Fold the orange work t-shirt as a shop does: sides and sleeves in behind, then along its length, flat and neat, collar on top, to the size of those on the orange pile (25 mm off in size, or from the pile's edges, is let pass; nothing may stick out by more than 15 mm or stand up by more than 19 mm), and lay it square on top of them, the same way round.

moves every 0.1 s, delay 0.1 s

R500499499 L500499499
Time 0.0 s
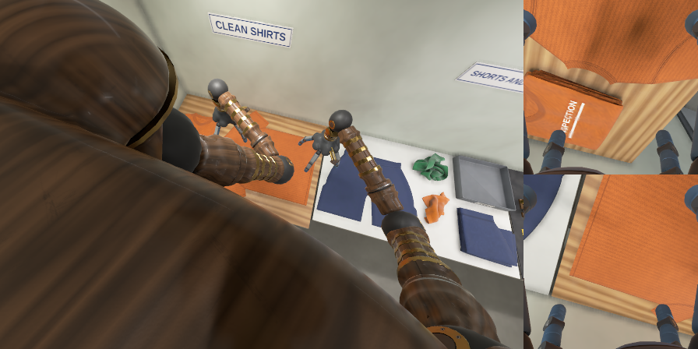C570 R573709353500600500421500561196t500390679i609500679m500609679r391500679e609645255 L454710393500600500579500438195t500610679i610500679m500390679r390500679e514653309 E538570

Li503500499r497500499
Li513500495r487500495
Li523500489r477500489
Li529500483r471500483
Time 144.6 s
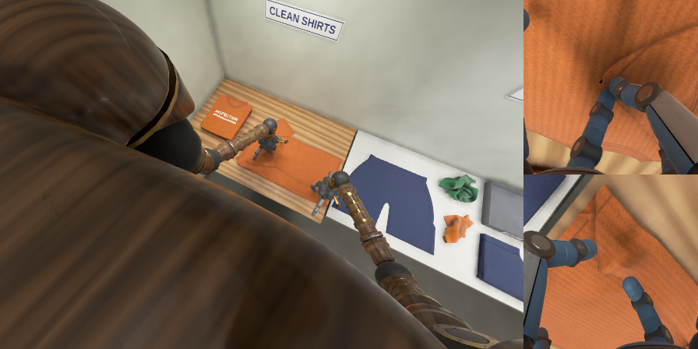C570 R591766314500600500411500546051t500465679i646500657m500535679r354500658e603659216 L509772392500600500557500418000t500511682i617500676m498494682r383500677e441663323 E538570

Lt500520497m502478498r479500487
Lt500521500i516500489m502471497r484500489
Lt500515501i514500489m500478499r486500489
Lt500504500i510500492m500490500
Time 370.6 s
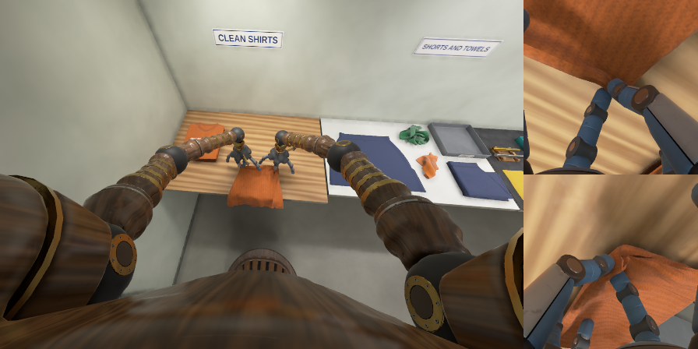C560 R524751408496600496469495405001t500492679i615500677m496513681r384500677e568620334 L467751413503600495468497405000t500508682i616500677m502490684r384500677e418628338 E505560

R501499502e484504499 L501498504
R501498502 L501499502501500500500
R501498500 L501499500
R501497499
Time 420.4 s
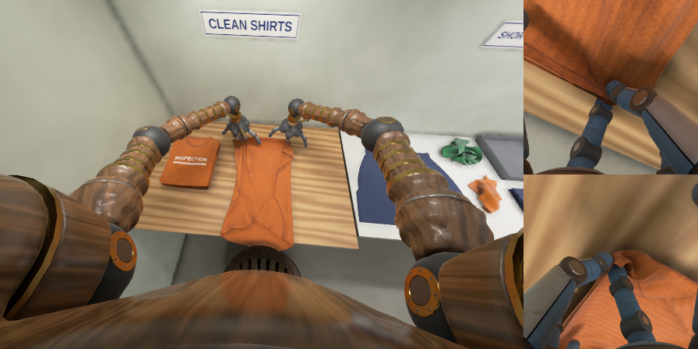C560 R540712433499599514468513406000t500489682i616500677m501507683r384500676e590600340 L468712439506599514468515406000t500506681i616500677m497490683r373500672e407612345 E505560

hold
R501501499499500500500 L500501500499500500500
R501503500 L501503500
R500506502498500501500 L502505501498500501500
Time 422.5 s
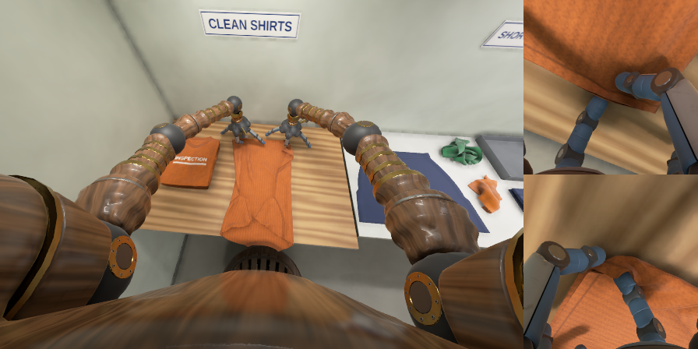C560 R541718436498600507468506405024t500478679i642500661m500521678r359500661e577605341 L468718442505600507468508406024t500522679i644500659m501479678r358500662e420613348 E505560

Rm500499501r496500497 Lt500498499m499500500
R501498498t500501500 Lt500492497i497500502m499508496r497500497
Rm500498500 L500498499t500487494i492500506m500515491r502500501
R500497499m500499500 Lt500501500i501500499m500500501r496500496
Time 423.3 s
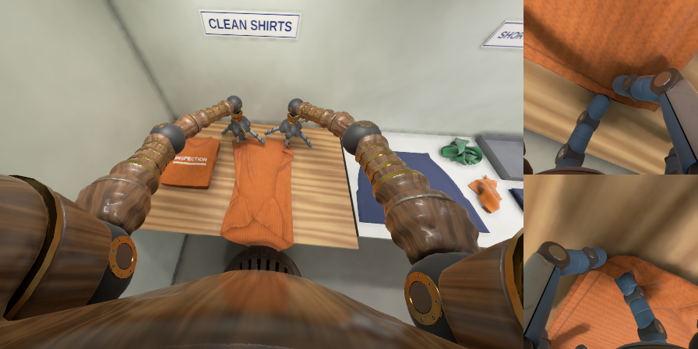C560 R541718436498600507468506405022t500479679i646500658m500521679r354500657e577605341 L468718442505600507468508406017t500518678i644500659m500482677r361500664e420613348 E505560

R501497498 Lr495500496
Lt500501500r495500496
hold
Lr498500498
Lr498500498
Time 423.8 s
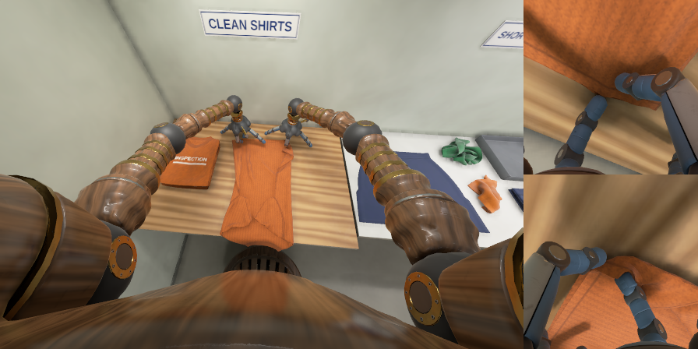C560 R541717436498600507468506405022t500479679i646500658m500521679r354500657e577604341 L468717442505600507468508406022t500521679i646500657m500480678r356500660e420612348 E505560

L500498498
R500495498 L500495498r497500497
R500491497 L500491498
R501486497 L500487498
R501484497 L500484498
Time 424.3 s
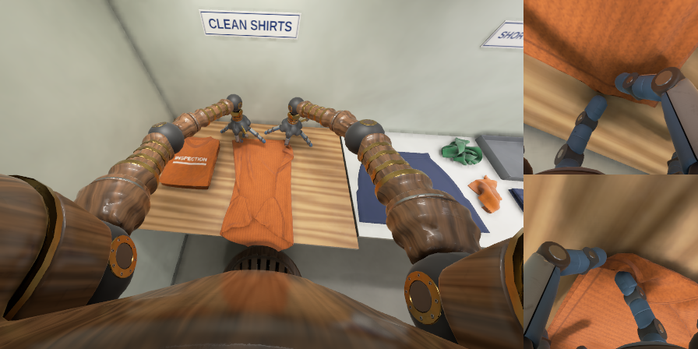C560 R541715436498600507468507405022t500479679i646500658m500521679r354500657e579604341 L468715442505600507468508406022t500521679i646500657m500480678r357500660e419612348 E505560

R501482497 L501481497
R501480496 L502480496
R502478495e506488503 L502479495e497490505
R503478494 L502478494
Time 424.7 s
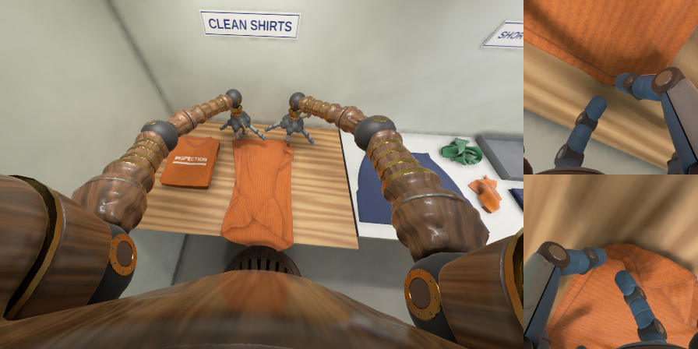C560 R541707435498600508468507405022t500479679i646500658m500521679r354500657e584600341 L469707441505600507468508406022t500521679i646500657m500480678r357500660e414610348 E505560

R503478492 L503478492
R504478491 L503478491
R504480490 L503480491499500500500
R505481490 L503482491
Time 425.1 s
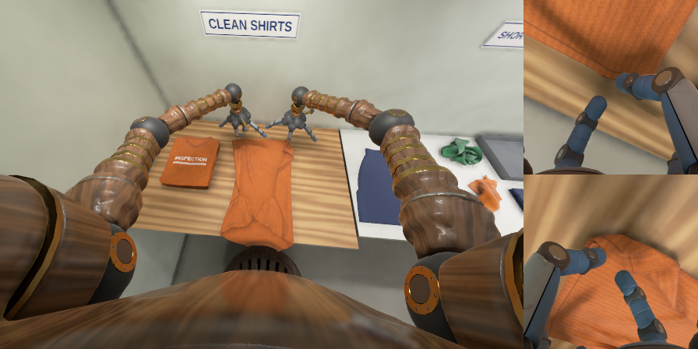C560 R543698432498600508468507405022t500479679i646500658m500521679r354500657e593594341 L470698438505600507468509406022t500521679i646500657m500480678r357500660e408606348 E505560

R505483491 L503483491
R504485492e505492501 L503485491
R503488493 L502488493
R502490494 L502490494e501494503
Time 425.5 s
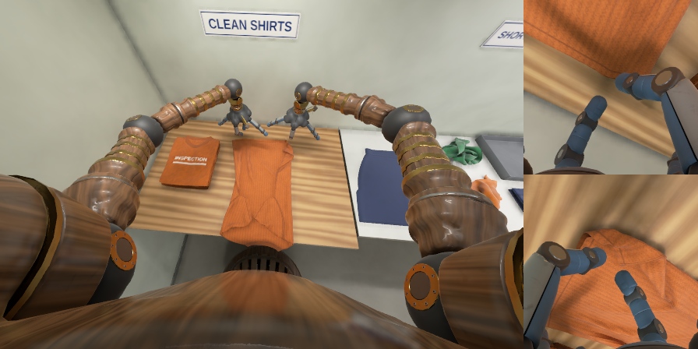C560 R544691429498600508468507405022t500479679i646500658m500521679r354500657e600589340 L471691435505600507468508406022t500521679i646500657m500480678r357500660e404604348 E505560

L501494496
R502498498
hold
hold
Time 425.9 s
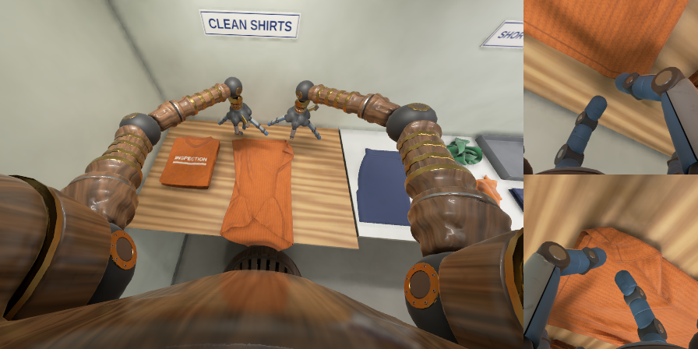C560 R545690428498600508468507405022t500479679i646500658m500521679r354500657e602588339 L471689434505600506468508406022t500521679i646500657m500480678r357500660e403602348 E505560

hold
hold
R499499499
hold
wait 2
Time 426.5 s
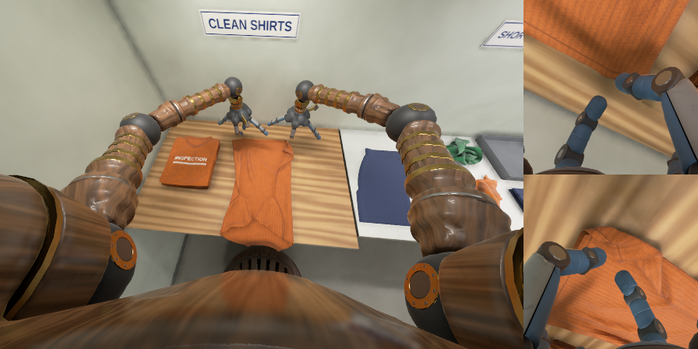C560 R545690428498600507468506405022t500479679i646500658m500521679r354500657e602588339 L471690434505600506468508406022t500521679i646500657m500480678r357500660e403602348 E505560

R500499498500503500500t500495500m500505500 L499499499500502500500t500505500m500494500
R499500497499506500500t500493500m500507500 L497499499500505501500t500510500m500490500
R498500496499508500500 L495499500500508501500
R498501496500510501500 L494499500500509501500
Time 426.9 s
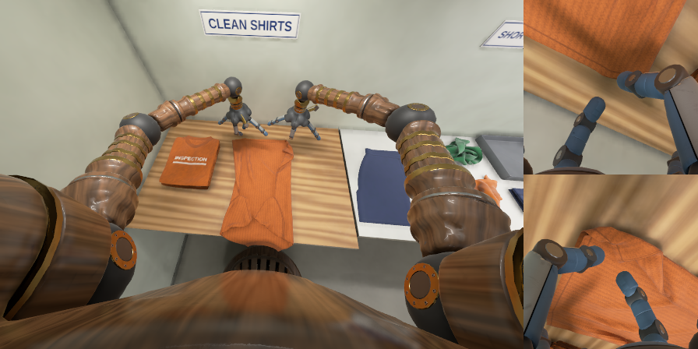C560 R544690428498600507464506407030t500475679i646500658m500525679r354500657e601588339 L470690434505600506465507407031t500526679i646500657m500475678r357500660e403602348 E505560

R497502495500512501500 L493499500500510501500
R497502495499513500500 L493500500500512501500
R496502495499515500500e490502503 L493501501500513501500
R496503495499516500500 L493501501500514501500
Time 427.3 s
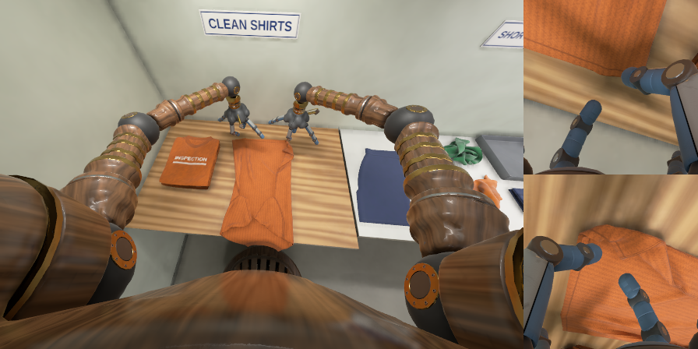C560 R543691426499600506448505415036t500472679i646500658m500528679r354500657e601589339 L468690435504600505450507414041t500531679i646500657m500470678r357500660e402602348 E505560

R495504494499517501500 L493501501500515501500
R495505494499518501500 L492502500499516501500
R496505495499518500500 L492503501499516501500
R495506495499518500500 L493504501500516501500e508497505
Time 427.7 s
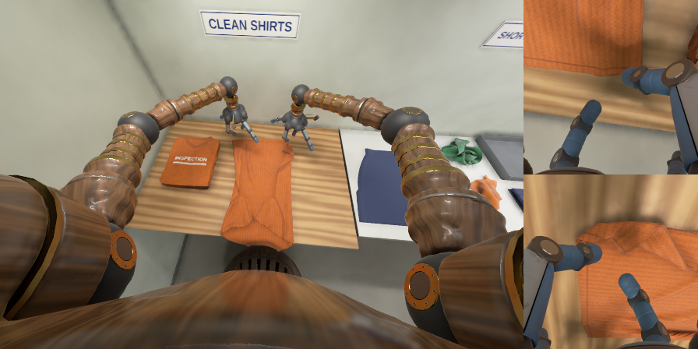C560 R541693425500600505427503431036t500472679i646500658m500528679r354500657e600591339 L464691436504600503431505428041t500531679i646500657m500470678r357500660e402601348 E505560

R495508495499519500500e488505503 L494505501500517501500
R495508495499519501500 L494504501500517501500
R495508495499518501500 L496506500500516502500
R496509495499518500500 L496506500500516502500
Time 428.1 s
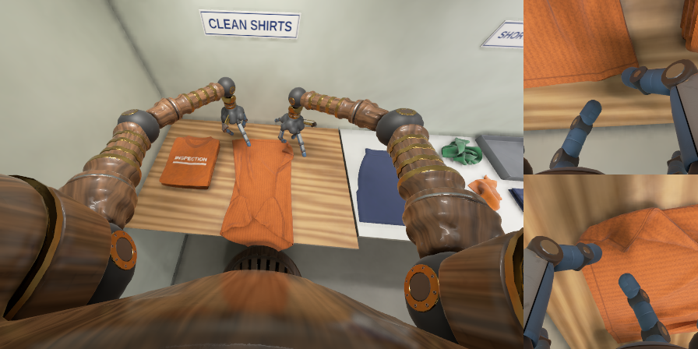C560 R539697423500600503411502455036t500472679i646500658m500528679r354500657e597593339 L461693437503600502415504448041t500531679i646500657m500470678r357500660e403600349 E505560

R496508496499517500500 L497506500500515501500
R495508497499516500500 L497506500500514501500
R495508497500515500500 L497506500500513501500
R496508497500513501500 L498506500500512501500
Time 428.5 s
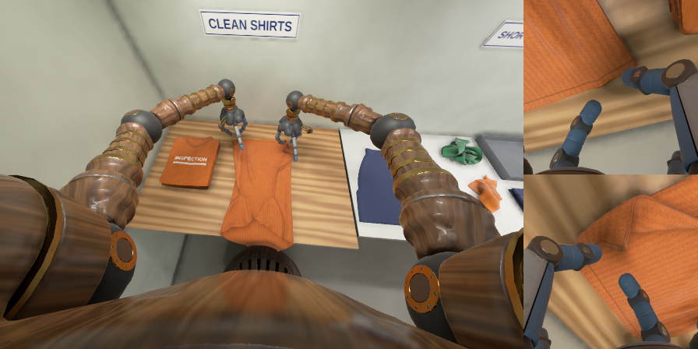C560 R537701422501600501402501481036t500472679i646500658m500528679r354500657e594596339 L459697437502600501405502470041t500531679i646500657m500470678r357500660e405601350 E505560

R497507498500512501500e489505502 L499505500500511501500
R498507498499511500500 L499504500500509501500
R498505498499509500500 L499503500500508501500
R497504497500506500500 L499503499500506501500
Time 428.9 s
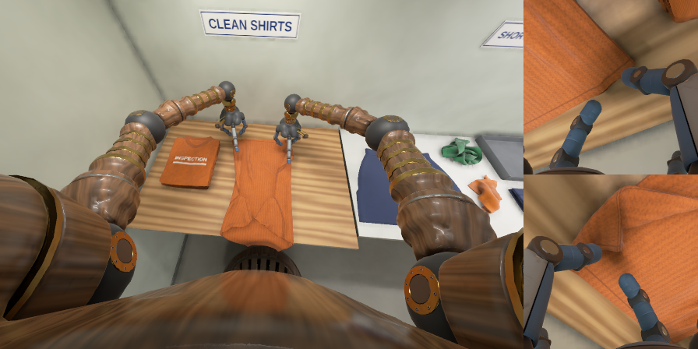C560 R535705421500600500400500500036t500472679i646500658m500528679r354500657e592599340 L459700438501600500401501486041t500531679i646500657m500470678r357500660e407601350 E505560

R499501498500503500500 L500501499500503500500
hold
hold
hold
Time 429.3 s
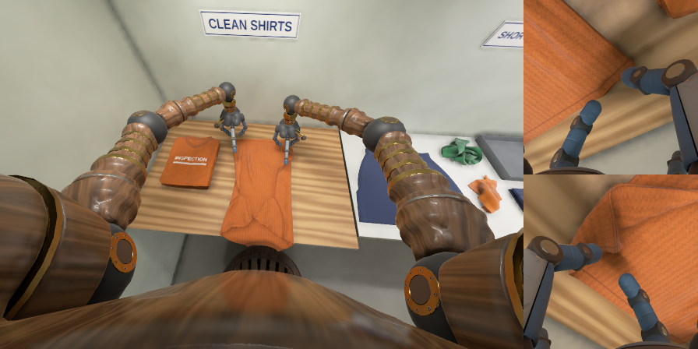C560 R534706421500600500400500506036t500472679i646500658m500528679r354500657e591600339 L458701438500600500400500492041t500531679i646500657m500470678r357500660e408602350 E505560

R501500498501497499500 L499501499t500495500m500504500r497500497
R502500497501494499500 L498503499e508499503
R502501496501492498500 L497505499500499500500t500499500m500501500
R502502495501490497500 L496506500501499499500t500494497i497500503m500509496r499500499
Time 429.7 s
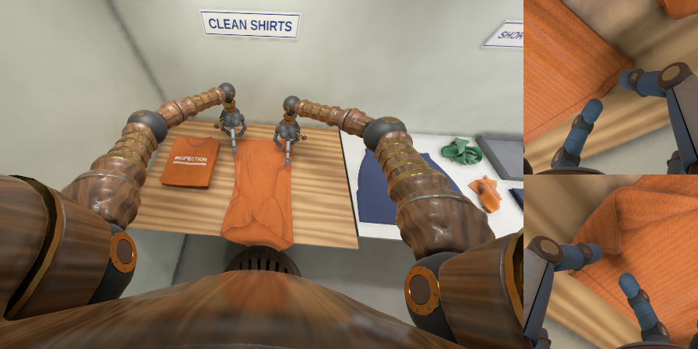C560 R535706421501600501400501500036t500472679i646500658m500528679r354500657e591599339 L458702438500600500400500492034t500526679i646500657m500473679r357500660e408601350 E505560

R501503495501487497500 L497509500501499499500t500499500i501500500m500502500r497500497
R501504495501486496500 L496510500500498499500t500496498i499500501m500505498r497500498
R501505495502485496500e492498504 L496511500500498499500t500493496i496500503m500510495r501500500
R501506495502484496500 L496512500500499499500t500502501i501500499m500498502r497500497
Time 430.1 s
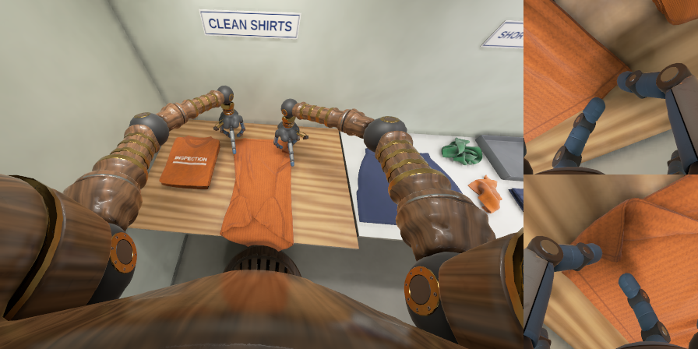C560 R536708419507600503402507480036t500472679i646500658m500528679r354500657e591599340 L456707439502600500401502489026t500523677i644500659m500478677r357500660e409603350 E505560

R502507496501484496500 L497513499501499499500i505500496
R502509496501484496500 L497513499501498499500i505500496m500493504
R501509497502485496500 L497513499501498499500i503500497
R501509497502486496500 L498513499500499499500
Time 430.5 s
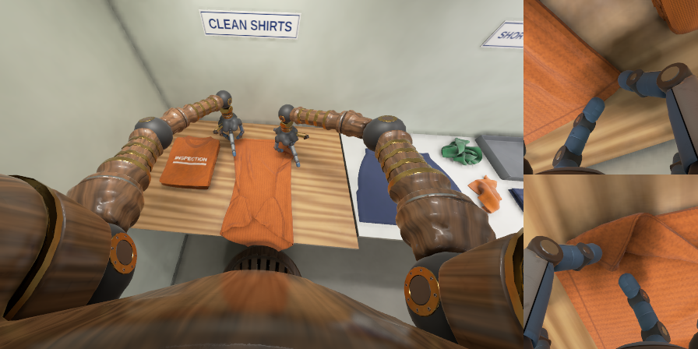C560 R536712418511599507411513457036t500472679i646500658m500528679r354500657e591599340 L454713440504600500401504487031t500526679i646500658m500475679r355500658e411607349 E505560

R500509497501487497500 L498512499500499499500
R500509498501489497500 L499509499501499499500i503500497
R501507498501491497500 L499507498501499499500
R500505498501493498500 L499506498
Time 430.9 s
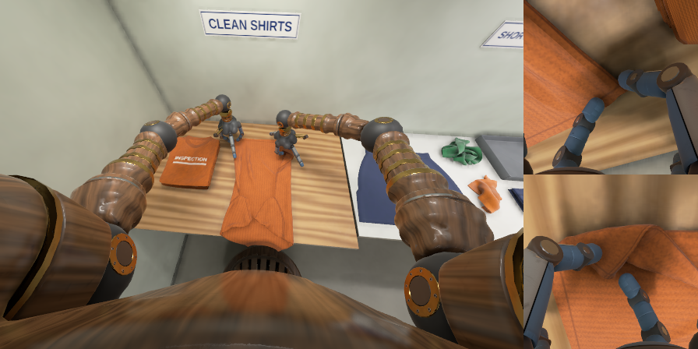C560 R536717418515598511421519441036t500472679i646500658m500528679r354500657e589600340 L453719440505600501401505486032t500526679i643500660m500475679r355500658e413610348 E505560

hold
R500500499 Li504500496
hold
L501500498
Rt500502500m500498500 Lt500500501i503500497m500502500
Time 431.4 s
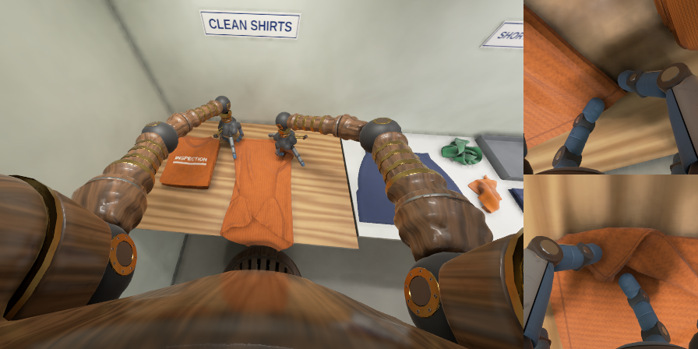C560 R536718418515598513424520438036t500472679i646500658m500528679r354500657e589601340 L453720440505600501401506485031t500525678i643500660m500475679r355500658e414611348 E505560

R501499499501500499500t500505500m500495500 L502500498t500496501m500505500
R502499500502500498500t500505500m500495500 L504500498500500499500i503500497m500505500
R503499501503500497500t500505500m500495500 L505500499t500495500m500506500
R503499501503500497500t500505500m500494500e493497503 L504500499t500495500m500506500
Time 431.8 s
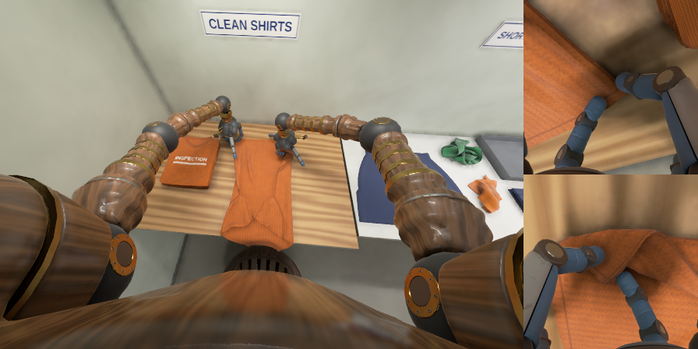C560 R537718418517597514425523438027t500477679i646500658m500524679r354500657e589601340 L454720440506600501401506485023t500521679i642500661m500479679r355500658e414611348 E505560

R503499500t500505500m500494500 L504500498501500499500t500495500m500506500
R503497501t500505500m500494500 L504500498501500498500t500495500m500506499
R503497501499500500500t500505500m500494500 L504500498t500496500m500506499
R502497500499500501500t500505500m500494500 L504500498500500499500t500496500m500506499
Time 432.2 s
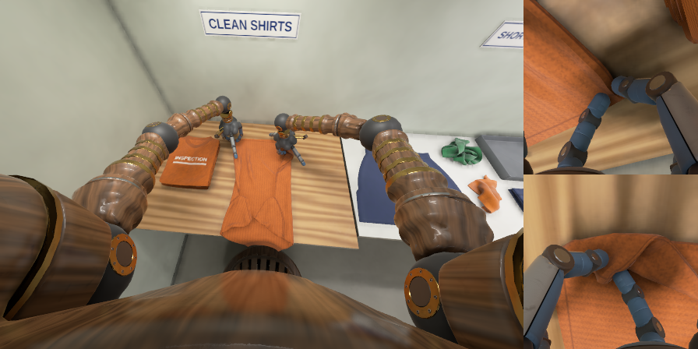C560 R538717419519597516425525439014t500484679i646500658m500517680r354500657e588599341 L455720441507600501401507485009t500514678i642500661m500486679r355500658e414611348 E505560

R502498500498500503500t500505500m500493499 L505499499500500499500t500496501m500505500
R502497501497500504500t500505500m500493499 L505499499t500496501m500505500
R502497500497500505500t500505500m500493499 L504499498500500499500t500496500m500506501
R502497499496500505500t500506499m500493501 Lt500494500m500508501
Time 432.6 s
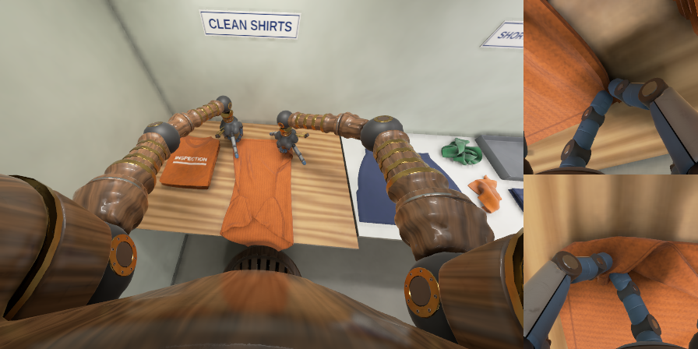C560 R538716420515598513424520438001t500489679i646500658m500510680r354500657e589599340 L456719441508600501401508485001t500510680i642500661m500490680r355500658e415611348 E505560

R502498500497500503500t500507499m500492500 Lt500494498m500511498
R501499500499500502500t500508500 Lt500485491i501500499m500522488r504500503
Rt500511493i498500502m500482491r502500502 Lt500475484i498500502m500537477r508500506
Rt500521485i492500506m500466480r507500506 Lt500470480i494500505m500544470r508500506
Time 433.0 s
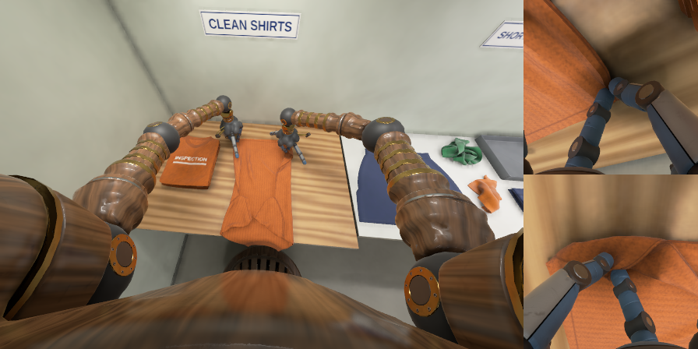C560 R539716420511599509423514437000t500492683i646500658m500511684r354500657e590600340 L457719441509600501402509485000t500511681i641500662m500492683r357500660e415611348 E505560

Rt500529478m500453468r507500506 Li493500506r508500506
Ri492500506r508500506 Lt500469479i492500506m500542470r508500506
Ri492500506r508500506 Li494500504r508500505
Ri492500505r508500506 Li495500503r508500505
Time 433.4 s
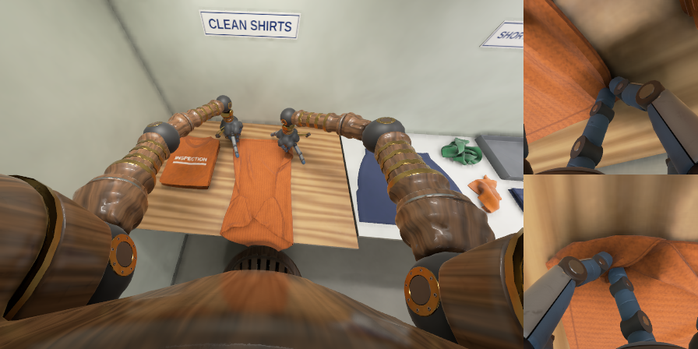C560 R539716420511599509423514437000t500489682i637500665m500507682r362500664e590600340 L457719441509600501401509485000t500512682i633500668m500494682r367500667e415611348 E505560

Ri492500505r508500505 Li496500503r508500505
Ri492500505r508500505 Li494500503r508500505
Ri492500505r508500505 Li496500503r508500504
R500497499499501501500i492500505r508500505 Li500500499r508500504
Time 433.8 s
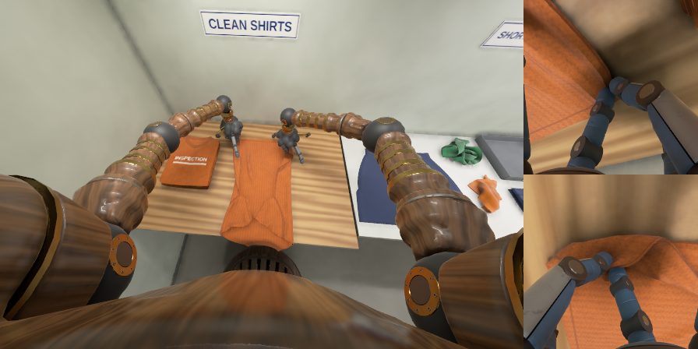C560 R539716420511599509423514437000t500489682i626500671m501506682r372500671e590600340 L457719441509600501401509485000t500512682i626500673m500494682r377500673e415611348 E505560

R501495501498502501500i491500504r508500504 L500501497r506500503
R502492502498503502500i493500503r505500502 L500499497i505500497
R501490503498504503500r504500501 L500497498
R502488503498506504500r504500501 L501495498
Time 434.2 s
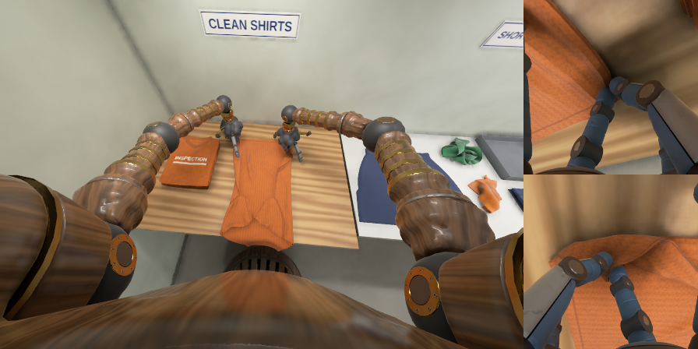C560 R539714420508599506421510440000t500489682i617500676m501506682r381500676e590600340 L457719441509600501401509485000t500512682i625500674m500494682r384500677e415611348 E505560

R502487503498506504500 L501493498
R503488503497506504500 L501492498
R502489503497505504500 L501493498
R501491502498504503500 L501494498e506495504
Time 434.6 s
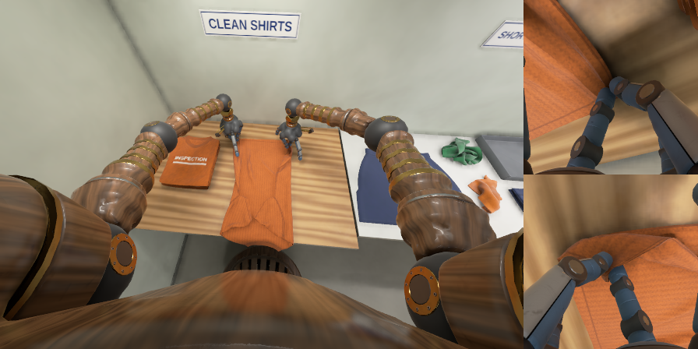C560 R540709422503600502415503447000t500489682i616500677m501506682r385500677e592599340 L457716441509600501401509485000t500512682i629500671m500494682r384500677e413610348 E505560

R501493501499504502500 L500495498
R501495501
hold
hold
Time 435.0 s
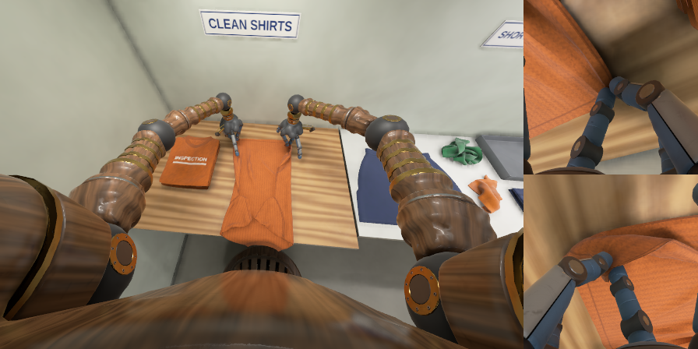C560 R540707423500600500413500451000t500489682i616500677m501506682r385500677e592598340 L457715440509600501402509485000t500512682i629500671m500494682r384500677e412609348 E505560

R501499498
R502498498500501501500
R504497499500504501500
R506496500500507500500e496496502
R508494500501509500500e499497502
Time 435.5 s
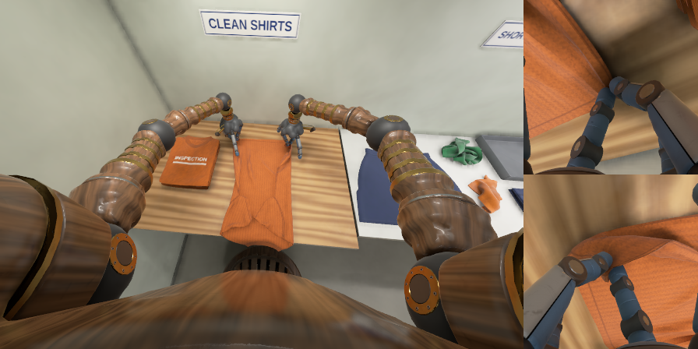C560 R540706423500600500412500453000t500489682i616500677m501506682r385500677e593598339 L457715440509600501402509485000t500512682i629500671m500494682r384500677e412609348 E505560

R509492501502510500500e503500499
R511493502501512500500e501501499
R511493503501513500500e500499500
R511494505502514500500e499499501
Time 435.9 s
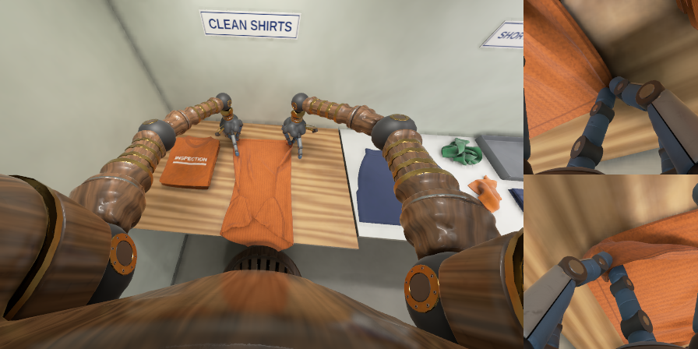C560 R544704424500600502406501467000t500489682i616500677m501506682r385500677e596597339 L457715440509600501402509485000t500512682i629500671m500494682r384500677e412609348 E505560

R509495506502513500500
R508496506501512501500
R507497506501510501500
R506498505501508500500
